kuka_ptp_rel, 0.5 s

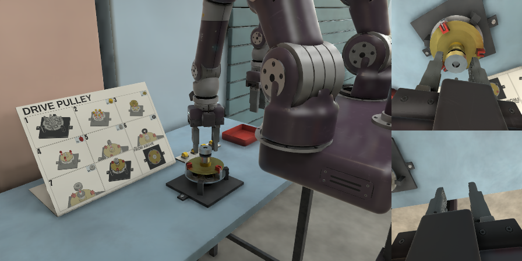R joints 2 16 23 117 -1 23 -2, 374 -203 1037, 0 0 -100, 1 -100 0, 40. L joints -23 29 29 102 1 20 167, 386 48 969, 0 0 -100, 59 81 0, 46. Torso joints 820. Base. Camera -162 676 1344, 64 -68 -36, -73 -68 0

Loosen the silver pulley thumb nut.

R: PTP_REL {A1 -0.02, A2 0.01, A3 -0.03, A4 -0.04, A5 -0.01, A6 0.06, A7 0.03}
L: PTP_REL {A1 0.05, A2 0.15, A3 0.18, A4 -0.40, A5 -0.29, A6 0.18, A7 -24.86}
